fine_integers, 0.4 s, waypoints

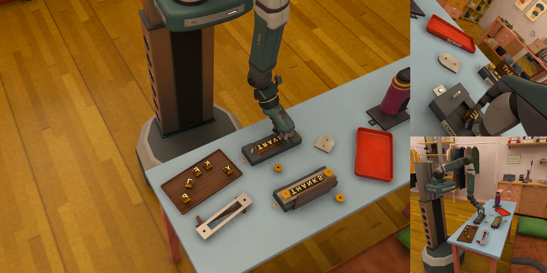R 485 144 764, -1 1 -100, 96 28 -1, 8, tips 16 31 125, 15 64 125, 7 44 67. Camera 1160 -403 1894, -55 22 -80, 39 92 -1
48508,14370,76405,-18837,-25027,-10,821,1577,3067,12458,1537,6401,12527,651,4375,6744

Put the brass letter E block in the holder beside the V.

48240,15367,76736,-17984,-26082,274,1642,1576,2386,12469,1555,6860,12535,651,4375,6944
